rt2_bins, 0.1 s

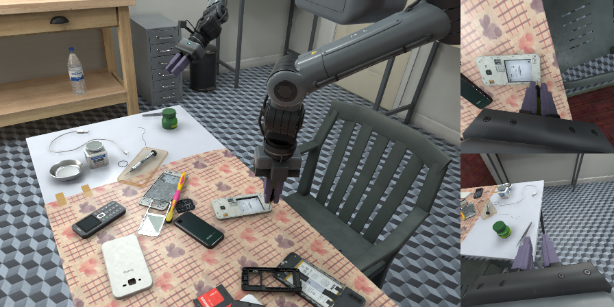R 454 -265 120, 77 28 -58, 35 -94 0, 22. L 415 372 49, 0 0 -100, -93 38 0, 10. Base. Camera 782 882 579, -37 -74 -56, -91 41 5

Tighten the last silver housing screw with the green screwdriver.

0 128 128 128 128 128 128 195 128 128 129 128 128 134 255 128 128 128
